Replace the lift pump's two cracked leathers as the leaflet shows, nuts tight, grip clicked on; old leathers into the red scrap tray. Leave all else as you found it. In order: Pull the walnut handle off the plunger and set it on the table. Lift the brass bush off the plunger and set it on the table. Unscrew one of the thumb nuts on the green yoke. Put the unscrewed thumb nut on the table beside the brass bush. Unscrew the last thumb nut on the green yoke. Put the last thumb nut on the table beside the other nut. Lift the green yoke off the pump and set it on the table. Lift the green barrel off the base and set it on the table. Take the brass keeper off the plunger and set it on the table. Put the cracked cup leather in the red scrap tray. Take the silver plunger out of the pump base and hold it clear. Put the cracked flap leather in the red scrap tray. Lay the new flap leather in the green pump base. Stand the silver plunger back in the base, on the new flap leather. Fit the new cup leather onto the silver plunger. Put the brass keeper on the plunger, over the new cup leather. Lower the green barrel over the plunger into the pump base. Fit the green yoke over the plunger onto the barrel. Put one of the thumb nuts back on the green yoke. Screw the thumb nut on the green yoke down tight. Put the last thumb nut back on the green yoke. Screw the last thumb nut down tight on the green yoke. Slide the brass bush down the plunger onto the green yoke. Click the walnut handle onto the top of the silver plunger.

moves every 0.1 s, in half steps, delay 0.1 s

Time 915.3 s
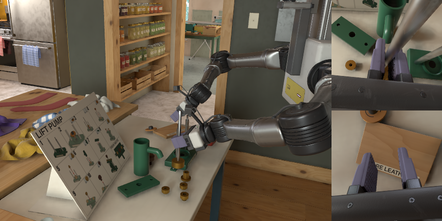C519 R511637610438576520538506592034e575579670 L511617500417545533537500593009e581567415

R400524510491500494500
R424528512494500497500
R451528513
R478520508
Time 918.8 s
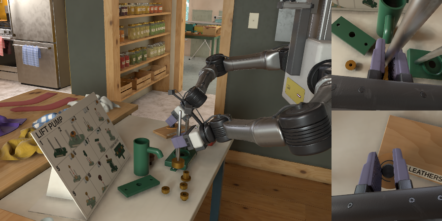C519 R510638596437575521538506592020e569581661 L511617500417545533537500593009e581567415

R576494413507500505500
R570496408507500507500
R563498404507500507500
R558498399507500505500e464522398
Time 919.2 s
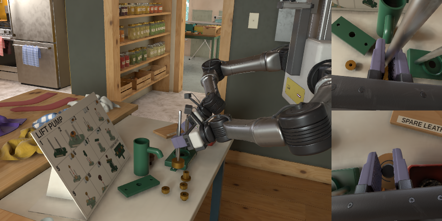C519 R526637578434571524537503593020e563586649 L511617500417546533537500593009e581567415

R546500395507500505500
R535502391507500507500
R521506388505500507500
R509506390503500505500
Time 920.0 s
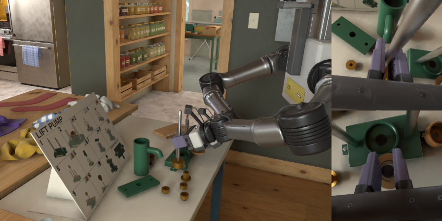C519 R532638537430565529538500593020e555594605 L511617500417546533537500593009e581567415

R446508518
R440508525
R447508521
R461506515
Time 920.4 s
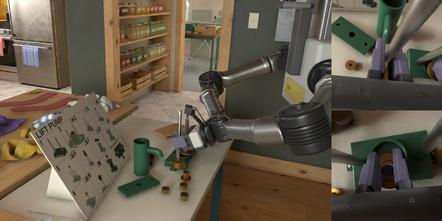C519 R521640540430565528537500593020e555593606 L511617500417545534537500593009e581567415

R480502508
hold
hold
hold
R498508500
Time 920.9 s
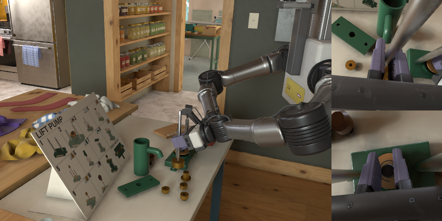C519 R517641542430565528537500593020e555592608 L511617500417546533537500593009e581567415

R498516500
R500520500
R500516498
R500510498
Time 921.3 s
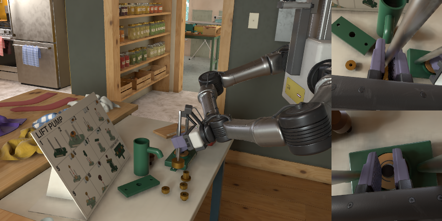C519 R517643542430565528537500593020e555593608 L511617500417546533537500593009e581567415

hold
hold
R500500500500500500514
hold
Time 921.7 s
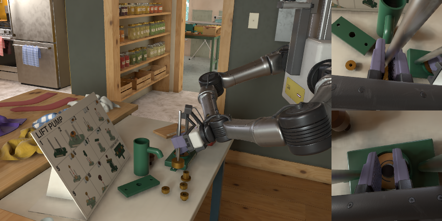C519 R517644542430565528537500593020e555594607 L511617500417545533537500593009e581567415

hold
hold
hold
hold
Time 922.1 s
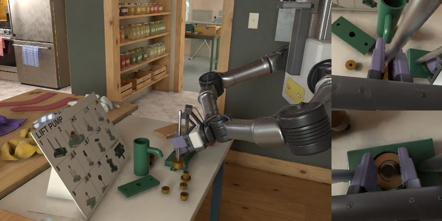C519 R517644542430565528537500593034e555594608 L511617500417546533537500593009e581567415

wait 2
R513486494
R530472490
R542462484498502500500
R547462487498504500523
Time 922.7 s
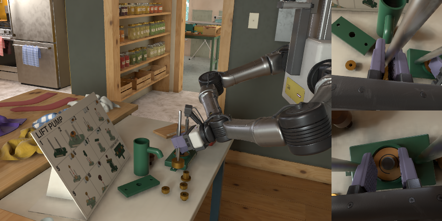C519 R521641540430565528537500593034e555593607 L511617500417545534537500593009e581567415

R548468495495508503500
R545478509493514505500
R545490521493518507500e499498506
R545496531493518507500e494486509
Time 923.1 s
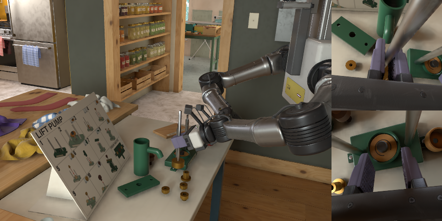C519 R531635540430565530544505590047e555594606 L511617500418546534537500593009e581567415

R542502538492518509500e492476511
R538510544492518509500e488462510
R529514550494520509500e488460510
R521518553495520507500e490464512
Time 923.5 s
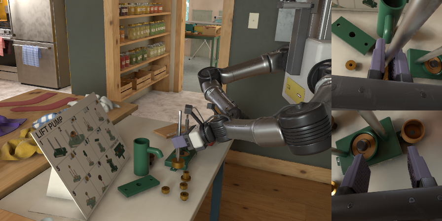C519 R540636548430562536554513583057e553589609 L511617500417546533537500593009e581566415

R508522554495520507500e496484520
R494522552496518509500e499494524
R478518541496518509500e499490518
R466514530497516507500e495476505
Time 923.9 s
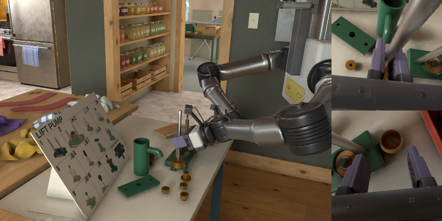C519 R541640559432559543564520574057e552584613 L511617500417546534537500593009e581567415

R460510517497512506500e493470495
R464506507499506504500e492468488
R477502502e494476487
hold
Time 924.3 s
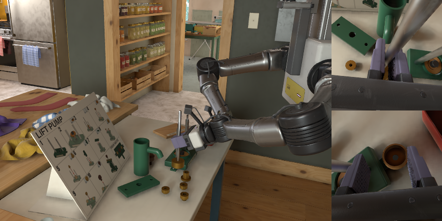C519 R533642563433557547568524569057e551579612 L511617500417545533537500593009e581567415

hold
hold
R497508506496500497500
R493518513495500495500
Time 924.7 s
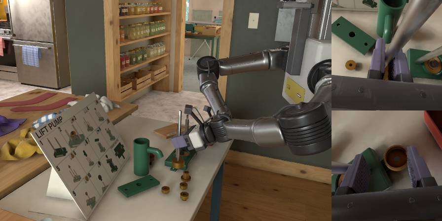C519 R533642562433557547568523569057e551577612 L511617500417546533537500593009e581567415

R490526520
R487530524498500498500
R488528520
R491522517
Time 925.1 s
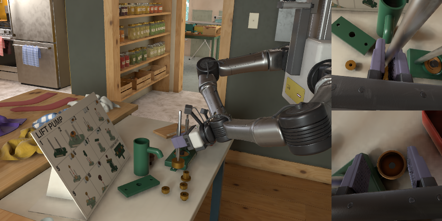C519 R531648567434560546569523568057e551579616 L511617500417546533537500593009e581567415

hold
R495508507500500500460
R497508506502500498460
R497508506502502498460
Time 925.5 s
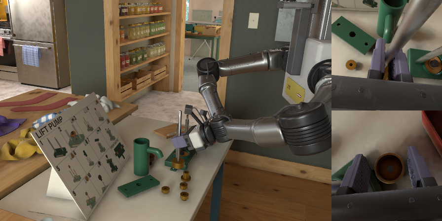C519 R530649567433560544568525569058e552580617 L511617500417546533537500593009e581567415

hold
hold
R499508508505502497460
R502508511505500497490
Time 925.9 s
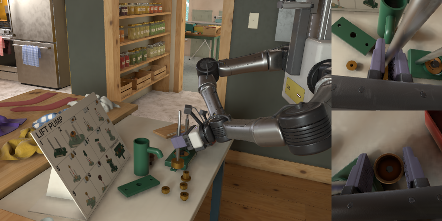C519 R529649567433560544568526568046e552580617 L510617499417545533537500593009e581567415

R502508509503500496490
R502508509503502496490
hold
hold
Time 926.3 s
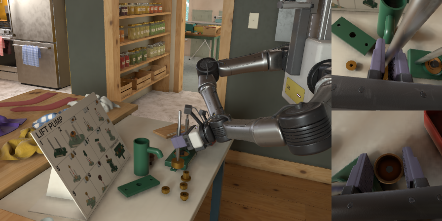C519 R529649567434560545569524569046e552580617 L510617500417545533537500593009e581567415

R503508507500500498500
hold
hold
R502486509 L513502519
R502464511502498498500 L525504539
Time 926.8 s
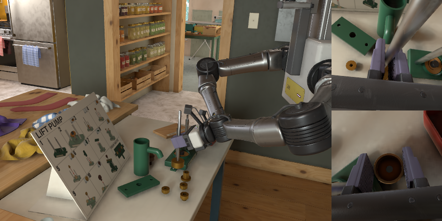C519 R530649568434560545568524569045e552580617 L510617500417545533537500593009e581567415

R498440520503494496500 L538506566e459508535
R497430528505488495500 L546506580
R496426540507484493500 L550506589
R499428551507482493500 L552508591500500500500
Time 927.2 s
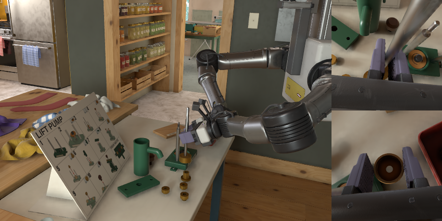C519 R530636572433561542565520573045e551571623 L519619513417546533537500593009e574569421

R497430558509482494500 L550508591
R495434560509482494500e520422567 L543508585
R494438562509482494500e527426570 L530506569
R496440564509482494500 L513502551
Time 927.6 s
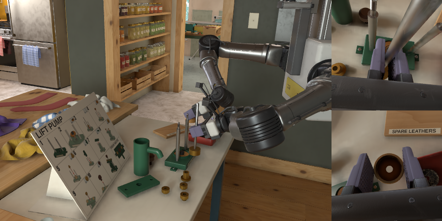C519 R529622584431562537555512583045e554556637 L529620532417545533537500593009e562576436

R496440566511482494500 L487504534
R493442568511482496500 L465506522
R493446568509482498500 L450506519
R494452564509484498500 L448506519
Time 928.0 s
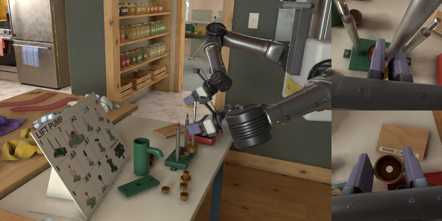C519 R528610598428562532544504590045e563543653 L525622539417545533537500593009e557578444

R496462554506490499500 L456506518e488494522
R496472540504496499500e540490548 L467504512e491490517
R498486522 L483502505
R499494508500500500500 L494500499
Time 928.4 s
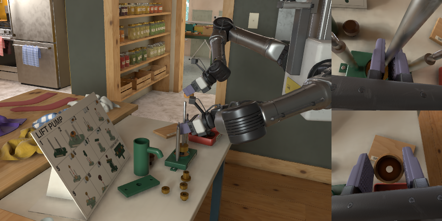C519 R527602609427562530538500593045e573537666 L517623542417545533537500593009e555577449

R498498500
hold
hold
hold
L500504500
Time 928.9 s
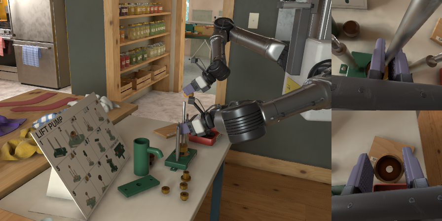C519 R527602609427562530538500593045e574537667 L516623542417545533537500593009e554577449

L500512500
L500516500
L500516500
L500514500
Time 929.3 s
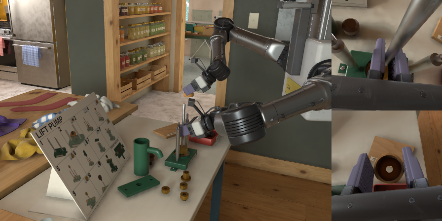C519 R527602609427562530538500593045e574537667 L516625542417545533537500593009e555578449

L500512500
hold
R500500500 L500502498
hold
hold
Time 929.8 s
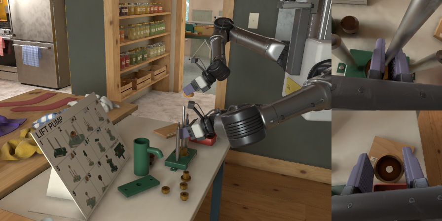C519 R527602609427562530538500593045e574537667 L516627542417545533537500593009e555580449

L500502500500500500521
hold
hold
hold
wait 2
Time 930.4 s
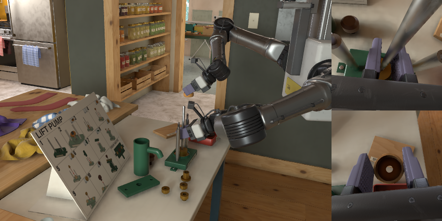C519 R527602609427562530538500593045e574537667 L516628542417545533537500593023e555580449

hold
hold
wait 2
R498494479 L520488492
R494488456 L542476484
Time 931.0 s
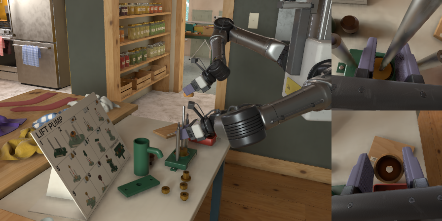C519 R527602609427562530538500593045e574537667 L517628542417545533537500593030e555580449

R489480429502500502500 L553470476
R486476412 L552474475500500500505
R486472402502500502500 L536488472
R486472400501500504500 L517506465
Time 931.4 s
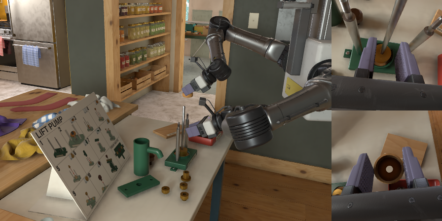C519 R525598593426560530538500593045e566535656 L527622537417545534538500593031e557578444

R487472398e462482401 L505528444
R487474396501498504500 L500542425
R487474396 L496550412
R489476398502500502500 L495548407e562498430
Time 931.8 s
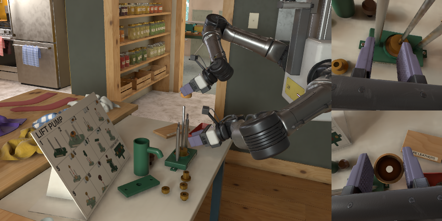C519 R522592572424558530537500593045e558532635 L528628524417545533537500593035e564580434

R489476398502500502500 L495546409
R488480400501500504500 L492540415
R489488406 L492536435
R492498423 L491528460498500500500
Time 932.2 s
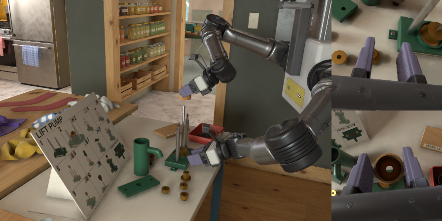C519 R519587551423556531538500593045e554531615 L526637506417545533537500593035e578579420

R495508450500498502500 L495516483
R496514477
R499512494
hold
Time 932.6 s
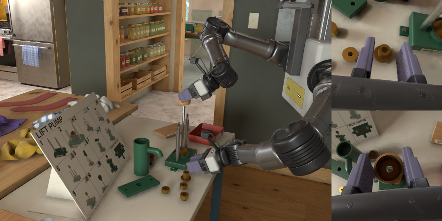C519 R518589541423556531537500593045e553534604 L526640502417546533538500593035e581580417

hold
hold
R498508500
R498516500
R500522500
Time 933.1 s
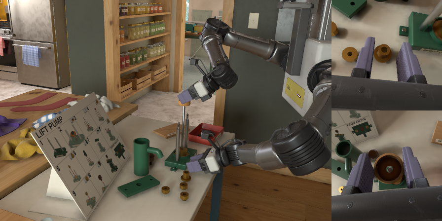C519 R518590541423556531537500593045e553534603 L526640503417546533537500593035e581580418

R500528500e498510491
R500546500
R500564500
R500580498
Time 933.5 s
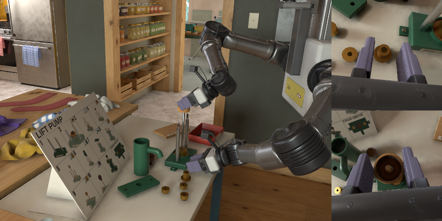C519 R518598541423556531537500593045e552538602 L526640503417546533537500593035e581580418

R500586498 L500500500
R500588500
R500588500
R500588500
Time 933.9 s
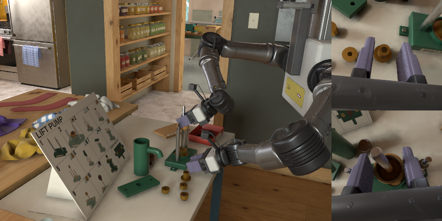C519 R518616541423556531537500593045e550549599 L526640503417546533537500593035e581580418

R500586500
R500574500e502548480
R500558500
R500540500
